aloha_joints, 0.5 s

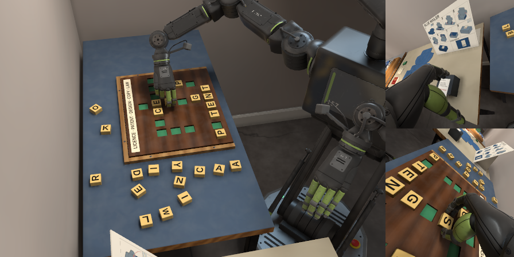R joints 65 107 -92 79 143 -67 -101, 248 -591 37, 0 0 -100, 59 81 0, 34, tips 14 22 124, 23 71 125, 6 71 125, -10 43 56, -22 41 51. L joints 105 36 -84 129 71 -95 92, 401 79 222, 1 0 -100, -100 0 -1, 96, tips 15 12 123, 21 -106 124, 4 -106 125, -13 -107 122, -28 -104 102. Torso joints 362. Base. Camera 1033 221 1016, -53 -47 -71, -67 75 0
[1.834, 0.626, -1.468, 2.255, 1.245, -1.665, 1.599, 1.00, 0.015, 0.012, 0.123, 0.021, -0.106, 0.124, 0.004, -0.106, 0.125, -0.013, -0.107, 0.122, -0.028, -0.104, 0.102, 1.130, 1.862, -1.605, 1.385, 2.496, -1.170, -1.757, 0.36, 0.014, 0.022, 0.124, 0.023, 0.071, 0.125, 0.006, 0.071, 0.125, -0.010, 0.043, 0.056, -0.022, 0.041, 0.051, 0.362, 0.000, 0.000, 0.000]

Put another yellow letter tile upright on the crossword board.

[1.833, 0.626, -1.468, 2.254, 1.244, -1.664, 1.598, 1.00, 0.015, 0.012, 0.123, 0.021, -0.106, 0.124, 0.004, -0.106, 0.125, -0.013, -0.107, 0.122, -0.028, -0.104, 0.102, 1.116, 1.826, -1.439, 1.491, 2.388, -1.143, -1.509, 0.45, 0.014, 0.017, 0.124, 0.023, 0.076, 0.125, 0.006, 0.076, 0.125, -0.010, 0.041, 0.062, -0.022, 0.039, 0.056, 0.362, 0.000, 0.000, 0.000]
